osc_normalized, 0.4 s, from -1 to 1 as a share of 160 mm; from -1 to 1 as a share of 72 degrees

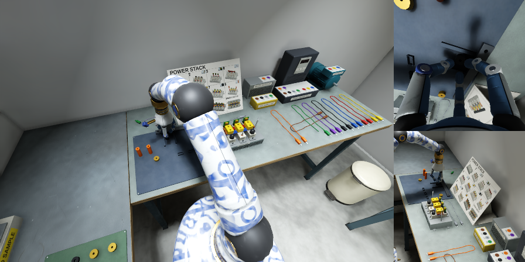R 581 178 48, -1 0 -100, 99 -12 -1, 24, tips 0 -20 147, 17 10 147, -17 10 146. Base. Camera 17 135 690, 64 -13 -76, -20 -98 0

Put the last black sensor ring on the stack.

[0.000, 0.000, -0.035, 0.017, -0.017, -0.007, 0.66, 0.000, 0.000, 0.000, 0.000, 0.000, 0.000, 0.000, 0.000, 0.000, 0.000, 0.000, 0.000]
